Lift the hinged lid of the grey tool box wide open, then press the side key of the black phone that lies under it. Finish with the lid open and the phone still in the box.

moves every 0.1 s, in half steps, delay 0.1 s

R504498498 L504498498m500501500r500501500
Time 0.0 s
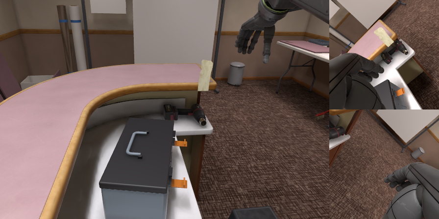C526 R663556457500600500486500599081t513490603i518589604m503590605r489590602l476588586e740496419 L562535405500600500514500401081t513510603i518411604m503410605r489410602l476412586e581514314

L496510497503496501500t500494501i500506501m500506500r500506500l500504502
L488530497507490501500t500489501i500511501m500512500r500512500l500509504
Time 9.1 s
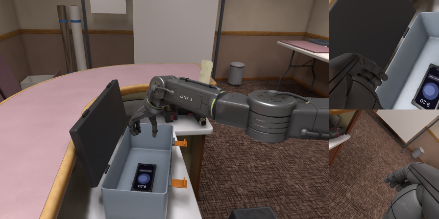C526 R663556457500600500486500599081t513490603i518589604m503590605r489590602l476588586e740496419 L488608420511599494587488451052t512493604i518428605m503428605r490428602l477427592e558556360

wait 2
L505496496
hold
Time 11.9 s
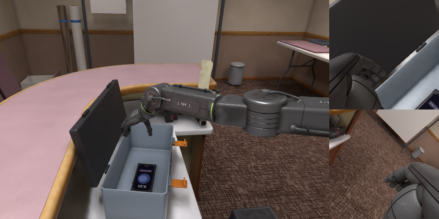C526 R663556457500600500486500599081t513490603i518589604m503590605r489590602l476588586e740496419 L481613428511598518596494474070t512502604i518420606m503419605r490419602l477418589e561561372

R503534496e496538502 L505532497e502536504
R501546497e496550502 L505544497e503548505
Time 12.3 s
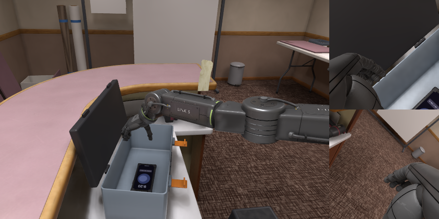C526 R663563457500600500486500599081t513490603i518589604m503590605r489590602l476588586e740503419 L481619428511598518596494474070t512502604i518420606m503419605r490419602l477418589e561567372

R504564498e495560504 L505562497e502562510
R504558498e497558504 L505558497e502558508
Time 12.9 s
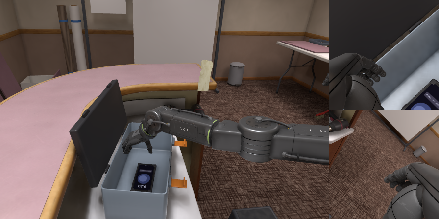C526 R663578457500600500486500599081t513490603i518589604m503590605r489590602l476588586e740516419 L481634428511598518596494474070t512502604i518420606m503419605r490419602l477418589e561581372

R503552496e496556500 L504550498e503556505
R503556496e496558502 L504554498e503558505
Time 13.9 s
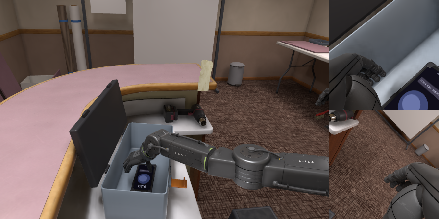C526 R663599457500600500486500599081t513490603i518589604m503590605r489590602l476588586e740538419 L481656428511598518596494474070t512502604i518420606m503419605r490419602l477418589e561603372

R501550497e496554502 L505548497e502554504
R502550499e496552500 L505548497e502552504
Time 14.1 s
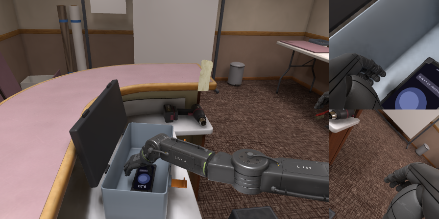C526 R663604457500600500486500599081t513490603i518589604m503590605r489590602l476588586e740542419 L481660428511598518596494474070t512502604i518420606m503419605r490419602l477418589e561607372

R504546498e497552499 L504544498e502550504
R504538498e498550496 L504536498e500548500
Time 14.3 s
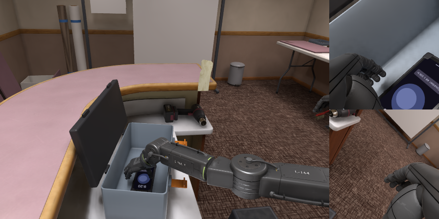C526 R663608457500600500486500599081t513490603i518589604m503590605r489590602l476588586e740546419 L481664428511598518596494474070t512502604i518420606m503419605r490419602l477418589e561611372

R504526498e499538498 L504524498e501536502
Re497524499
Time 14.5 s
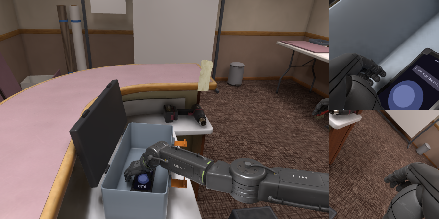C526 R663610458500600500486500599081t513490603i518589604m503590605r489590602l476588586e740550419 L481667428511598518596494474070t512502604i518420606m503419605r490419602l477418589e561615372

hold
hold
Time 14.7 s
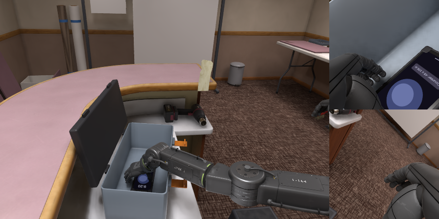C526 R663611457500600500486500599081t513490603i518589604m503590605r489590602l476588586e740551418 L481667428511598518596494474070t512502604i518420606m503419605r490419602l477418589e561616372

hold
hold
L504506498
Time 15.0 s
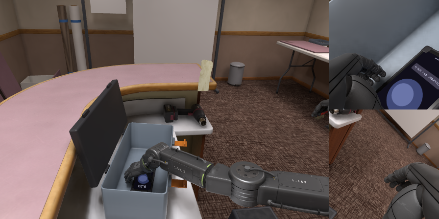C526 R663611457500600500486500599081t513490603i518589604m503590605r489590602l476588586e740551418 L481667428511598518596494474070t512502604i518420606m503419605r490419602l477418589e561616372

L504518498
L504522500
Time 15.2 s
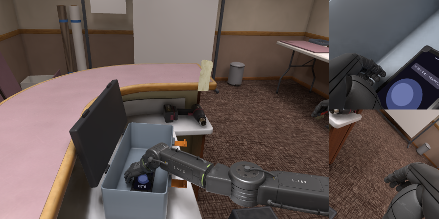C526 R663611457500600500486500599081t513490603i518589604m503590605r489590602l476588586e740551418 L481668428511598518596494474070t512502604i518420606m503419605r490419602l477418589e561616372

L504520500
L506516499
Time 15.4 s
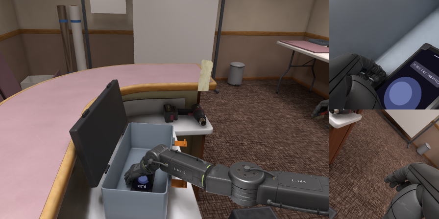C526 R663611457500600500486500599081t513490603i518589604m503590605r489590602l476588586e740551419 L481669428511598518596494474070t512502604i518420606m503419605r490419602l477418589e561617373

hold
L503512501
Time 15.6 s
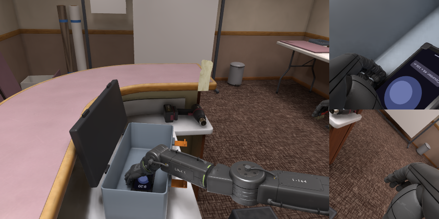C526 R663611457500600500486500599081t513490603i518589604m503590605r489590602l476588586e740551419 L481669428512598518596493474069t513502604i518420606m503419605r490419602l477418589e562617374

L501510502
hold
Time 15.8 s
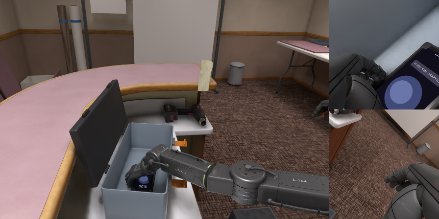C526 R663611457500600500486500599081t513490603i518589604m503590605r489590602l476588586e740551419 L482670428512598518596493474070t513502604i518420606m503419605r490419602l477418589e562617374

hold
hold
Lm500508500
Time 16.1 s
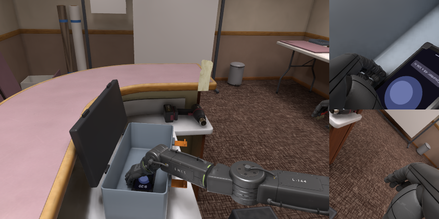C526 R663611457500600500486500599081t513490603i518589604m503590605r489590602l476588586e740551419 L482670428512598518596493474071t513503604i518420606m503419605r490419602l477418589e562617374

Lm500516500
hold
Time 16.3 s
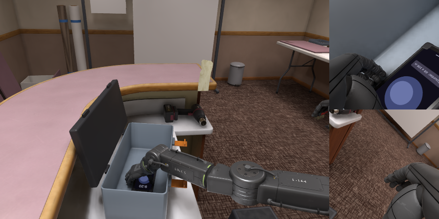C526 R663611457500600500486500599081t513490603i518589604m503590605r489590602l476588586e740551419 L482670428512598518596493474069t513504604i518420606m503425606r490419602l477418589e562617374

Lm500515499
Lm500516498
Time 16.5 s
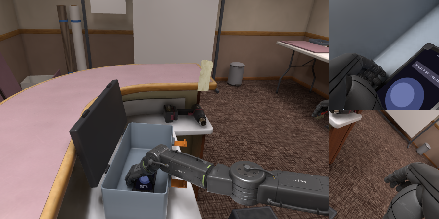C526 R663611457500600500486500599081t513490603i518589604m503590605r489590602l476588586e740551419 L481670428512598518596493474069t513507604i518420606m503430606r490419602l477418589e562617374

Lm500517496
Lm501517495
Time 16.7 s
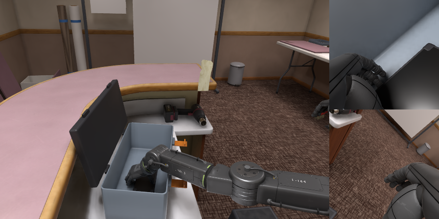C526 R663611457500600500486500599081t513490603i518589604m503590605r489590602l476588586e740551419 L481670428512598518596493474069t514509603i518420606m503435606r490419602l477418589e562617374

L503506501501500502500m501517494
Lm501514495
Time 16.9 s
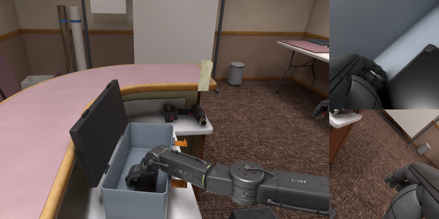C526 R663611457500600500486500599081t513490603i518589604m503590605r489590602l476588586e740551419 L481670428512598518596493474067t514510603i518420606m503440604r490419602l477418589e562617374

L503504501
hold
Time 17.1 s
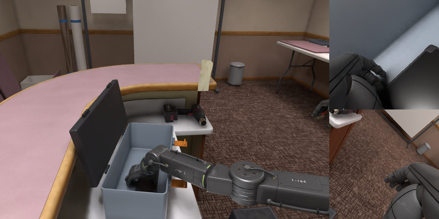C526 R663611457500600500486500599081t513490603i518589604m503590605r489590602l476588586e740551419 L481670428512598518596493474066t514510603i518420606m504443603r490419602l477418589e562617374

Lm500488503
Lm500481504
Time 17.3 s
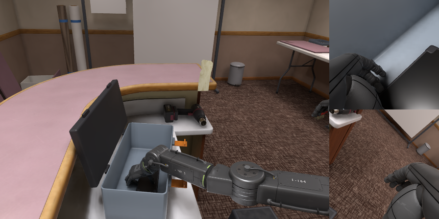C526 R663611457500600500486500599081t513490603i518589604m503590605r489590602l476588586e740551419 L481670428512598518596493474066t514510603i518420606m504442604r490419602l477418589e562617374

Lm499481503
L502500499500500500500t499497501m500498500
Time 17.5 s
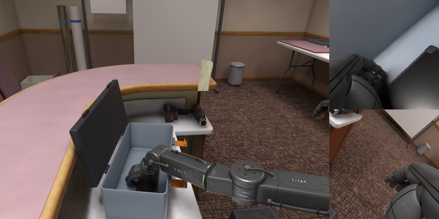C526 R663611457500600500486500599081t513490603i518589604m503590605r489590602l476588586e740551419 L482670428512598518596493474072t514509603i518420606m504429606r490419602l477418589e562617374

L499502498501500502500t501501500m500512498
L500492500t501502500i500499500m500512498r500499500l500499500
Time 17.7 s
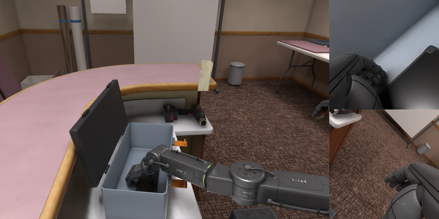C526 R663611457500600500486500599081t513490603i518589604m503590605r489590602l476588586e740551419 L482670428512598518596493474071t514509603i518420606m503431606r490419602l477418589e562617374

L500470500t501503500i500498500m500507498r500498500l500498499
L502438499t500502499i500497500m500500499r500497500l500498499
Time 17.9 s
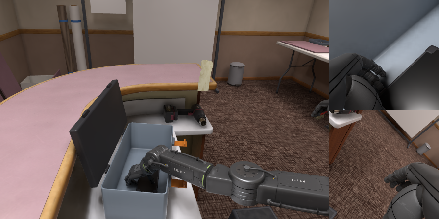C526 R663611458500600500486500599081t513490603i518589604m503590605r489590602l476588586e740551419 L481669429512598518596493474070t514511603i518419605m503439604r490418602l477418589e561617373

L504402498t499500500i500499500m500496500r500498500
L505376496t499496501i500501500m500490501r500501500l499500500
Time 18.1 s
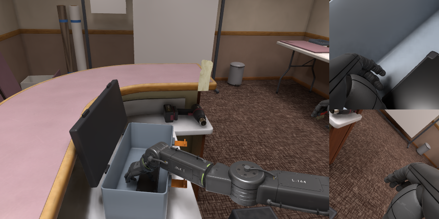C526 R663611458500600500486500599081t513490603i518589604m503590605r489590602l476588586e740551419 L481663429511598518596494474073t514512602i518417605m503438604r490417602l477417588e561614371

L505362497t499493502i500503500m500485501r500502500l500501501
L507354497t499493501m500485501r500502500
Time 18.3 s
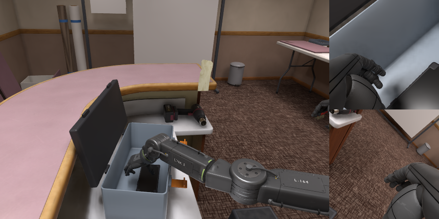C526 R663611457500600500486500599081t513490603i518589604m503590605r489590602l476588586e740551419 L481653429511598519596494474072t514508604i518419606m503430605r490418602l477418589e560610370

L512352497t499494501
L521354497m500495500
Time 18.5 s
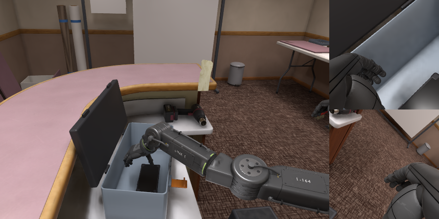C526 R663611457500600500486500599081t513490603i518589604m503590605r489590602l476588586e740551419 L481641429511598519596494474071t513504604i518420606m503421605r490419602l477418589e560606370

L529358495
L533372495t500499500
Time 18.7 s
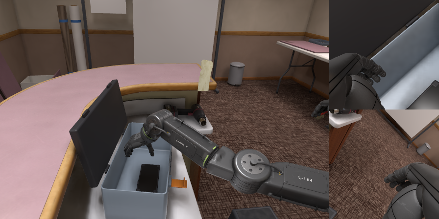C526 R663611458500600500486500599081t513490603i518589604m503590605r489590602l476588586e740551419 L483630428511598519596494474070t513503605i518420606m503420605r490419602l477418589e560602371

L532392493
L527422496
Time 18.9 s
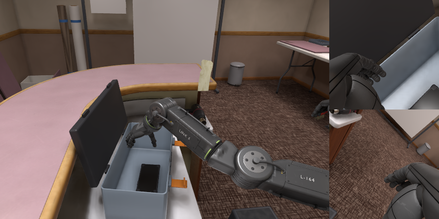C526 R663611457500600500486500599081t513490603i518589604m503590605r489590602l476588586e740551419 L486620428511598519596494474070t513502605i518420606m503419605r490419602l477418589e561599370

L516454497
hold
